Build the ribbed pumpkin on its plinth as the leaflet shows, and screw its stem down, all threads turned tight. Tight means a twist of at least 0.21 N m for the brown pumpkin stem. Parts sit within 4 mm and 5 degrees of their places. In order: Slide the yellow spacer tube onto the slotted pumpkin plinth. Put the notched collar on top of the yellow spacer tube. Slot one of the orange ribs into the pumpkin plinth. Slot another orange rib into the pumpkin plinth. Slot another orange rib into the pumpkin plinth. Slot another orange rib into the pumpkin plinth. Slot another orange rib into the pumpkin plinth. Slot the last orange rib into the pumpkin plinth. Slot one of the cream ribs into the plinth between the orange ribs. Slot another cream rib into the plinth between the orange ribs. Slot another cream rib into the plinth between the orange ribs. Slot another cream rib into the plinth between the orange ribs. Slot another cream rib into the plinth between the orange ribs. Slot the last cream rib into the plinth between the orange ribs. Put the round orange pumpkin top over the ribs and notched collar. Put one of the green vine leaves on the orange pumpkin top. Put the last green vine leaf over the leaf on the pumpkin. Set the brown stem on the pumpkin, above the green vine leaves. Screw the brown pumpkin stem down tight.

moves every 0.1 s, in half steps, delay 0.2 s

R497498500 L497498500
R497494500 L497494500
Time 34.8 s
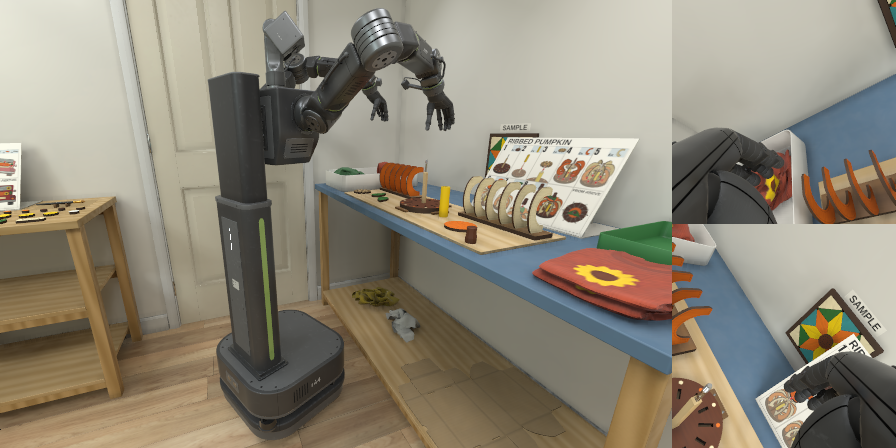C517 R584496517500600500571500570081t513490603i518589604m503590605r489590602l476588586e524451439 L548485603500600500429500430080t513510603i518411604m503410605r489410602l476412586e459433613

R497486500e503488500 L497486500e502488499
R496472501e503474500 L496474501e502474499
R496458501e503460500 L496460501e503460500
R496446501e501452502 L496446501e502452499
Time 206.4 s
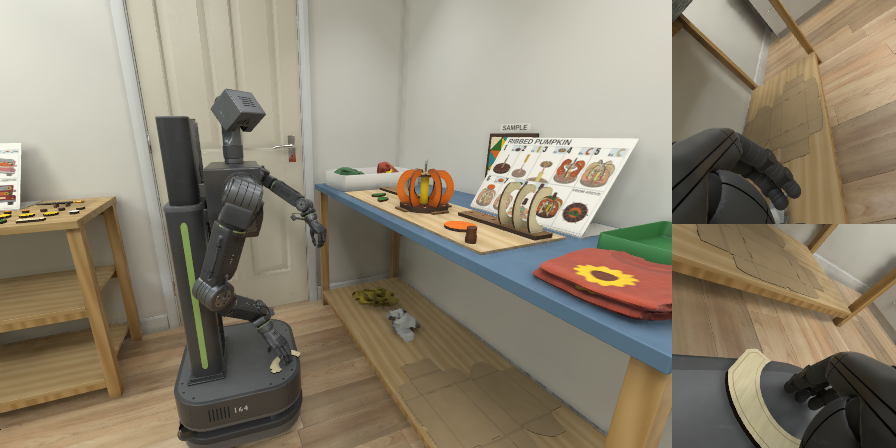C517 R445707502500600500587500450081t513483600i517588604m503588605r489590602l476587586e407614459 L477627597500600500428500569018t513476604i520445606m506446605r492466555l482467550e402549641

Rt500503501i500498501
Rt500506501i500496501m500497500
Rt500501500i500501500m500501500
Rt500502501i500502499m501500500
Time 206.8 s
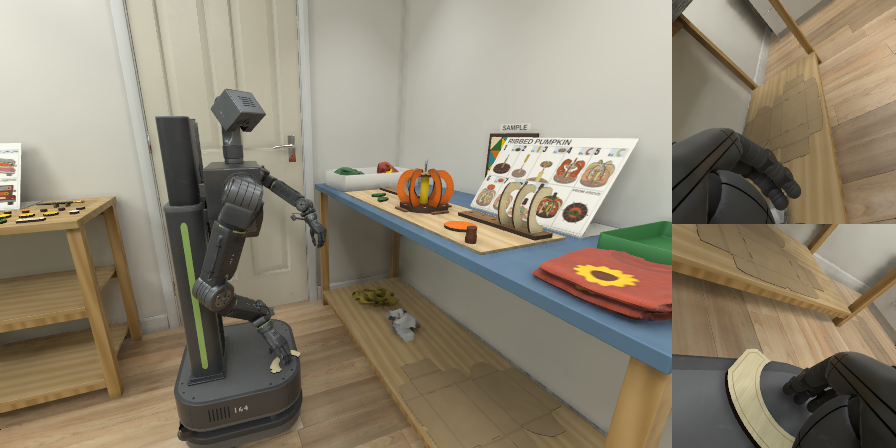C517 R445707502500600500587500450081t513490603i517586605m503587605r489587602l476586587e407614459 L477627597500600500428500569018t513476604i520445606m506446605r492466555l482467550e402549641

Rt500507501i500502499m500497500r500496500l500498501
Rt500513501i500495500m500491500r500491500l501494503
Rt500514500i500492499m500488500r500487500l501491504
Rt500511500m500488500r500487500l501492503
Rt500512500m500488500r500487500l500490502
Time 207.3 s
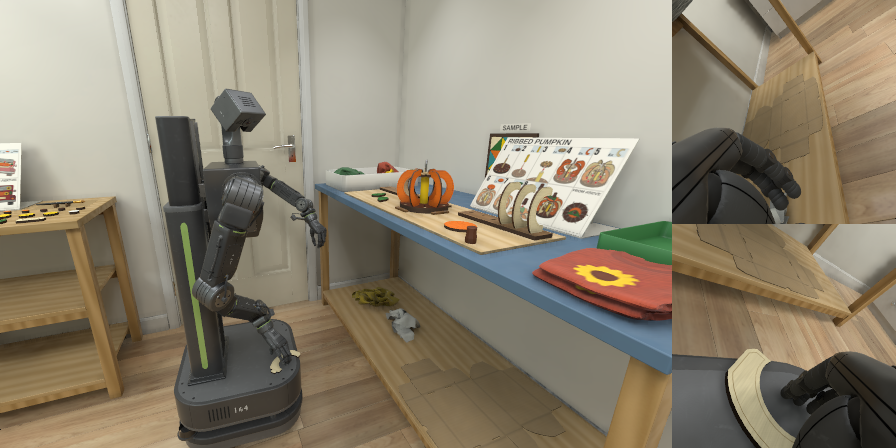C517 R445707502500600500587500450072t513498605i517581607m503584605r489583602l476584588e407614459 L477627597500600500428500569018t513476604i520445606m506446605r492466555l482467550e402549641

Rt500507500i501494499m500488500r500489500l500489501
Rt500507500i500489500m500490500r500495500l500494500
Ri500488500m500495500r500496500l500495500
Rt500503500i500495500m500497500l500496500
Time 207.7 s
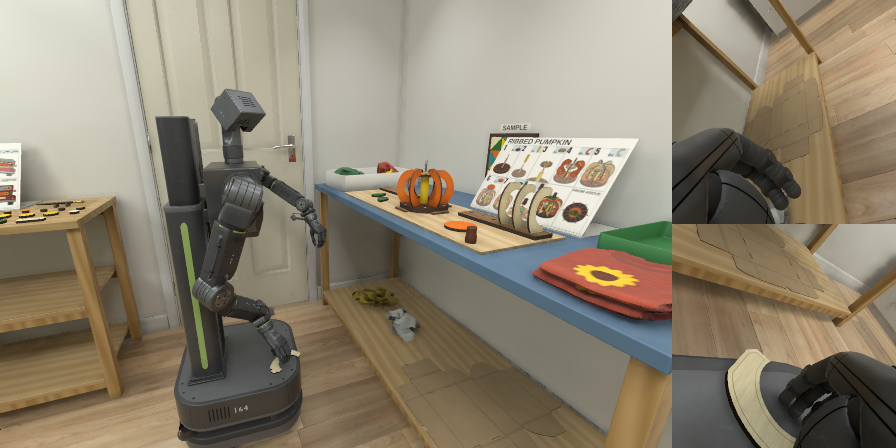C517 R445707502500600500587500450047t513512605i517574605m504569605r489567602l477571592e407614459 L477627597500600500428500569018t513476604i520445606m506446605r492466555l482467550e402549641

Rt500499500m500499500l500497500
Rt500505500i500498500m500497500
Rt500501500i500498500m500499500
Rt500504500m500499500r500495500l500495500
Rt500502500i500498500m500498500r500498500l500497500
Rt500505500i500495500m500495500r500495500l500495500
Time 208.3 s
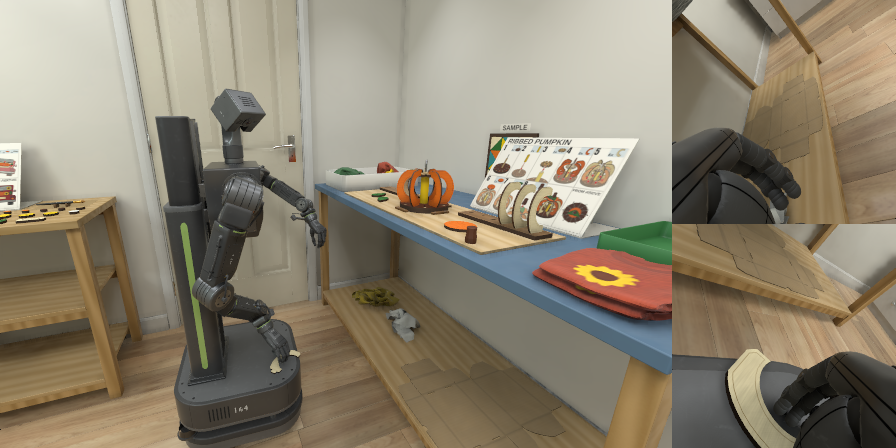C517 R445707502500600500587500450034t513516605i518563605m504562605r489563602l477565591e407614459 L477627597500600500428500569018t513476604i520445606m506446605r492466555l482467550e402549641

Rt500505500r500495500l500495500
Rt500505500i500495500m500495500l500495500
Rt500505500i500495500m500495500r500495500l500495500
Rt500506500i500495500m500495500r500495500l500495500
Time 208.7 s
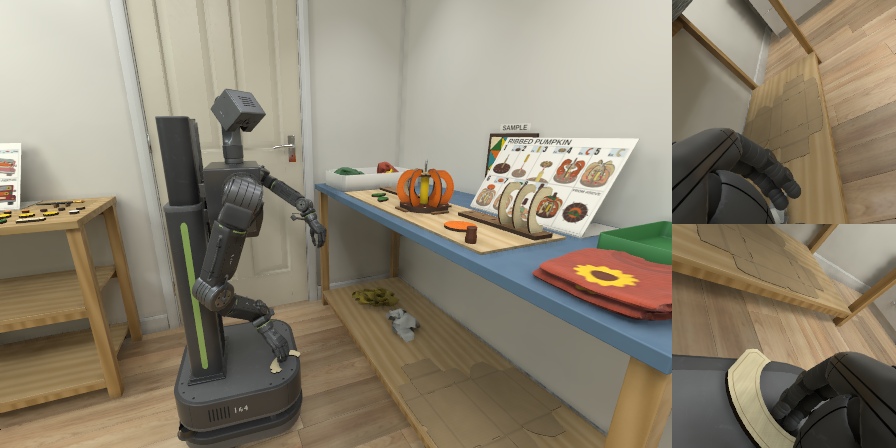C517 R445707502500600500587500450027t513519605i517559605m504559605r489558602l477560592e407614459 L477627597500600500428500569018t513476604i520445606m506446605r492466555l482467550e402549641

Ri500495500m500495500r501500500l500495500
Rt500501499i500500499m500495500r500501500l500495500
Rt500506498i500498499m500499499r500499500
Rt500510498i500496499m500499499r500499500
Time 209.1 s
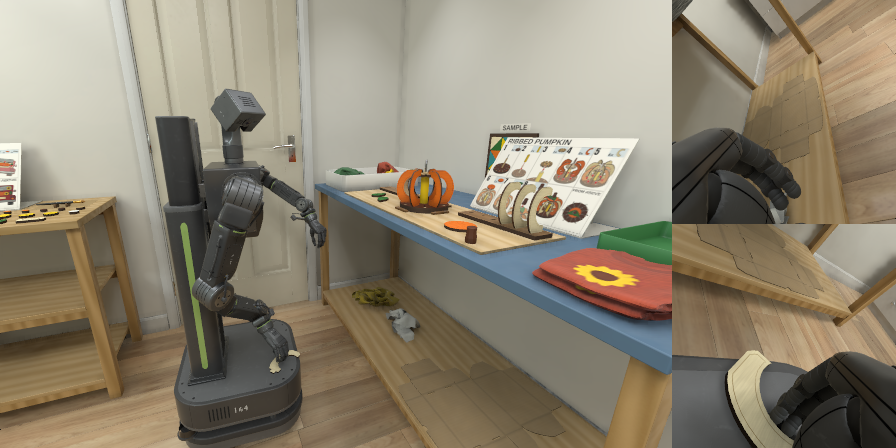C517 R445707502500600500587500450021t513521605i518555606m504554606r489554602l477553592e407614459 L477627597500600500428500569018t513476604i520445606m506446605r492466555l482467550e402549641

Rt501515497i500493499m500498499
Rt501516496m500497498r500498499
Rt501515496i500493498m500496498
hold
Rt500509498i500495499m500498500r500499500
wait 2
